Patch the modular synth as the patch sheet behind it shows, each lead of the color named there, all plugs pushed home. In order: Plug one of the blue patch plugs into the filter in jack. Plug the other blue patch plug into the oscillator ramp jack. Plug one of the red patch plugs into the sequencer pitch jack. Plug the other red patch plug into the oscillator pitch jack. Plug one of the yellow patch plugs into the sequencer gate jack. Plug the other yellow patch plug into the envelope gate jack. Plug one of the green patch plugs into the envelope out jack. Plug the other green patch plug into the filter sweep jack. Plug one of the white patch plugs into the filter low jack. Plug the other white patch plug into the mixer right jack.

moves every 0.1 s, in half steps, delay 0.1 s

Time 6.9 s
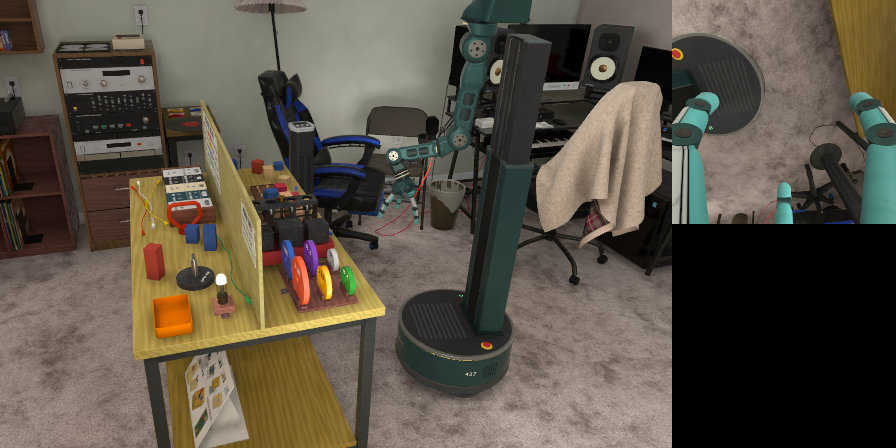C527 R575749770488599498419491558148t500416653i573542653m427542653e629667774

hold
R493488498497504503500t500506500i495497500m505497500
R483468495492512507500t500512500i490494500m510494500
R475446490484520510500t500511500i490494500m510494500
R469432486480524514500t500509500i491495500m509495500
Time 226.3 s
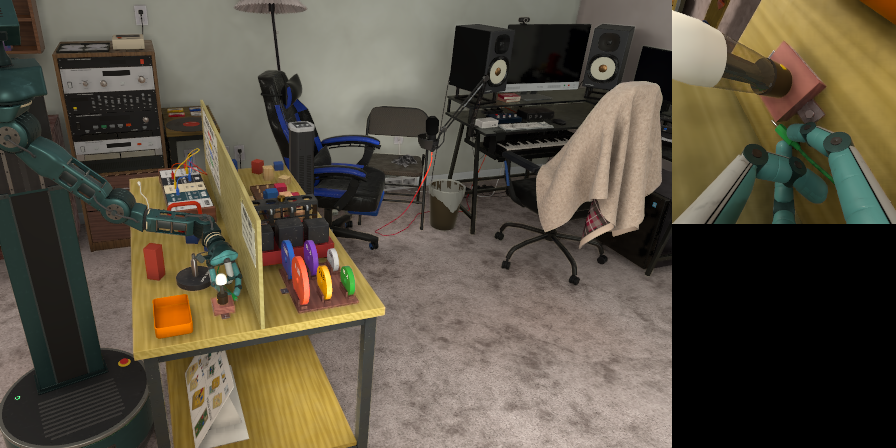C527 R429739605534578447458563565020t500529603i511506653m489507653e339686642

R500450500e500454500
R500442500e496458499
R500444500e496460499
R499452498e498458501
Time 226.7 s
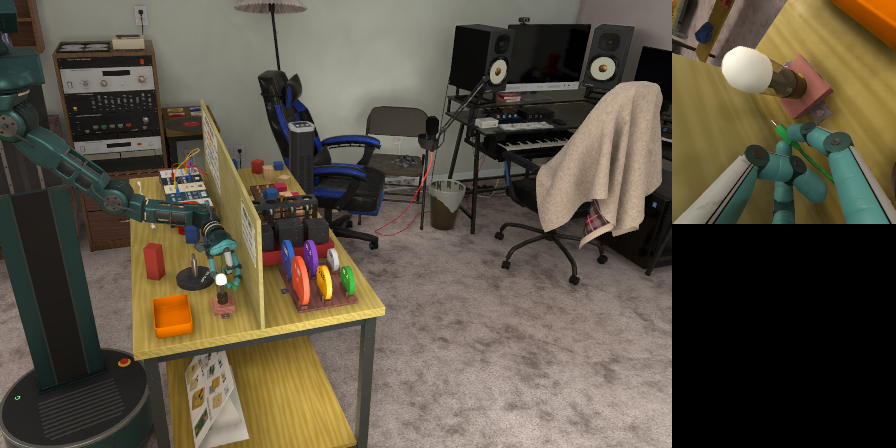C527 R430728605534578447458563565020t500529603i511506653m489507653e339678642

R499458498e500456500
R500458500e500456500
R500462500e503454501
R498474501e507454502
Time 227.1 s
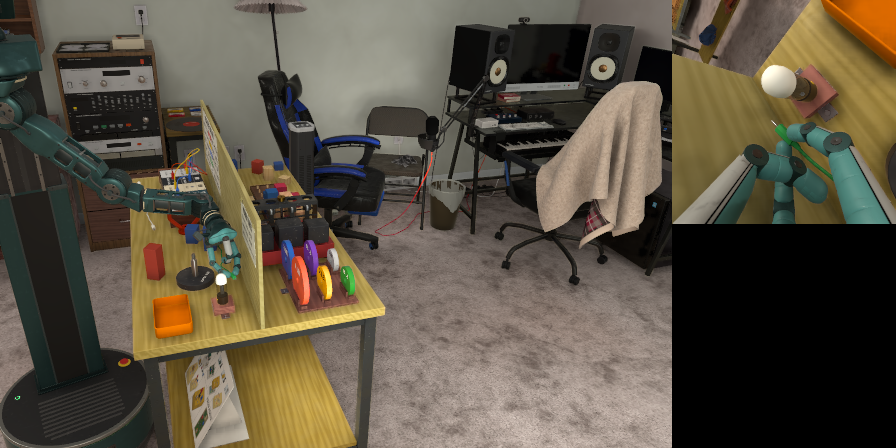C527 R430719605534578447458563565020t500529603i511506653m489507653e339669642

hold
R500498500
hold
hold
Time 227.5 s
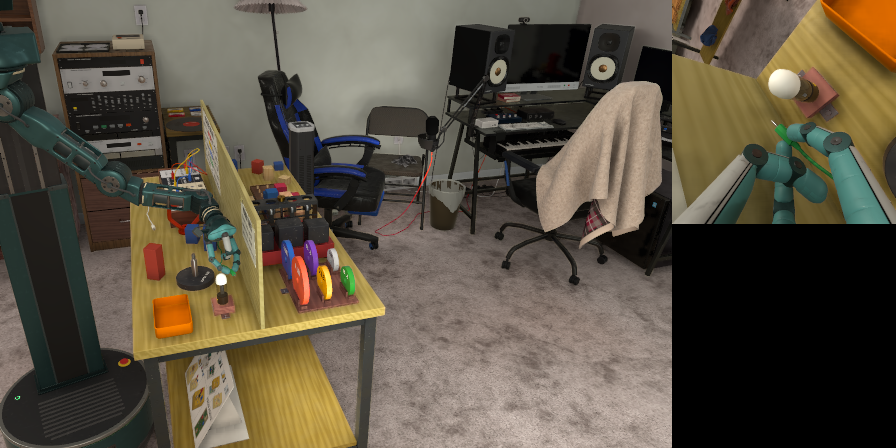C527 R429717605534578447458563565020t500529603i511506653m489507653e339663642

hold
R491478512501500497500
R484456525502498495500
R472438546504496492500
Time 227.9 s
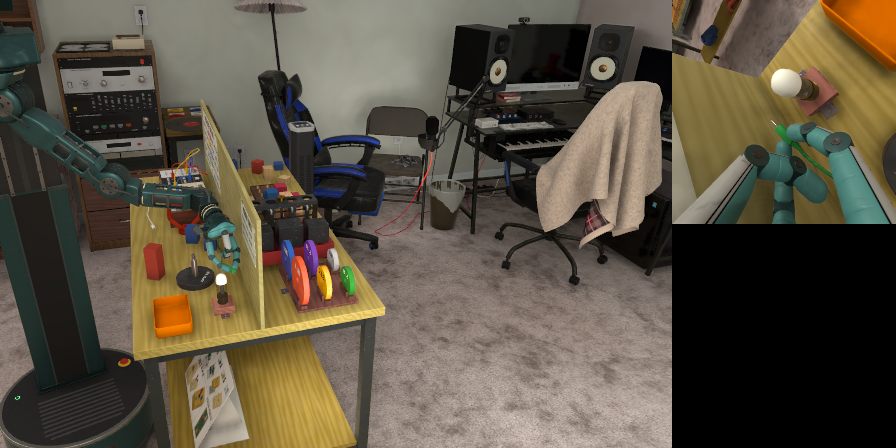C527 R429715607535578448458563566020t500529603i511506653m489507653e338665642

R465430562504496492500
R464428577505496492500
R467432584505496492500
R468436588505496492500
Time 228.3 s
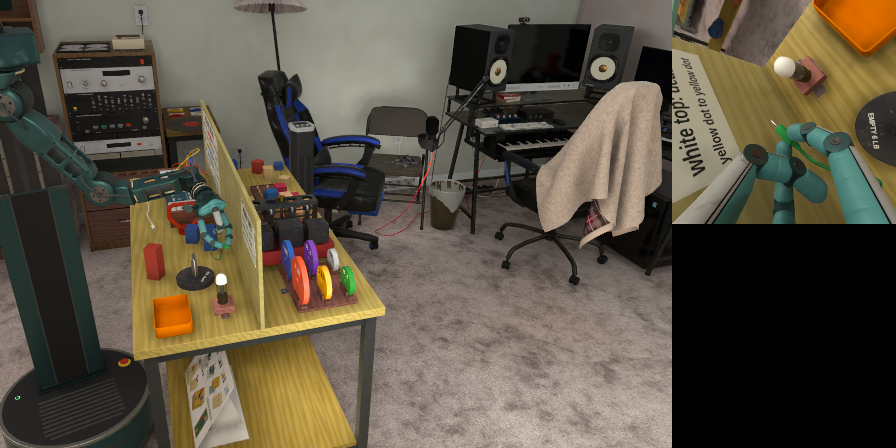C527 R422701620541577452460563566020t500529603i511506653m489507653e328673646

R471438589505496492500
R472440591505496492500
R472440593505496492500
R474440592505496492500
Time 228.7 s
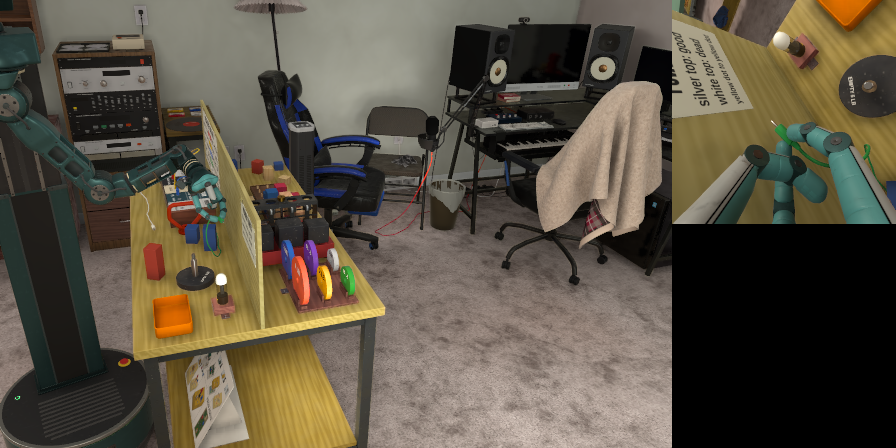C527 R416688639548576456461563568020t500529603i511506653m489507653e323675653

R476440592505496492500
R476442592505496492500
R478440591505496492500
R480436590507496491500
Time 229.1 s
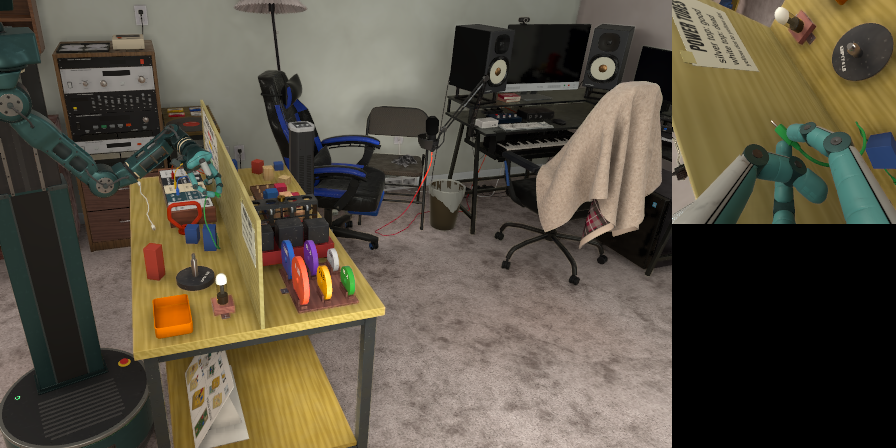C527 R411676658554575460463563569020t500529603i511506653m489507653e322673662

R482434590507496491500
R482432590505496492500
R483430587505496492500
R485426582505496492500
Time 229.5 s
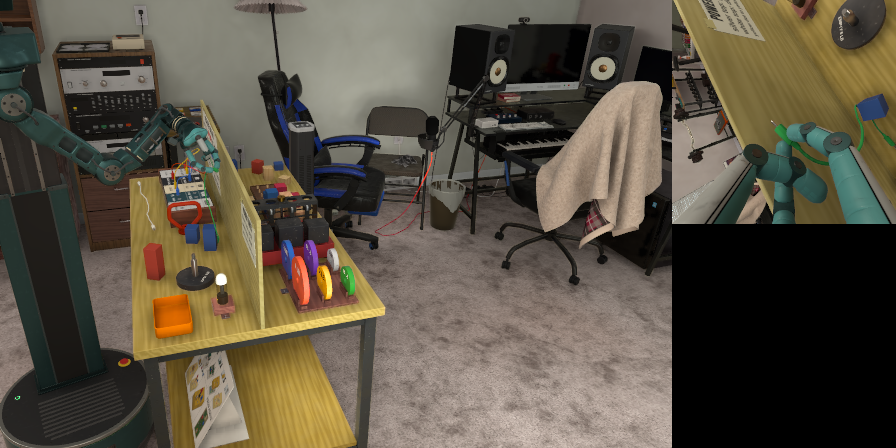C527 R407662677559573465465562570020t500529603i511506653m489507653e323667672

R486422578505496492500
R486416573505496492500
R489412568505496492500
R490406561505494490500
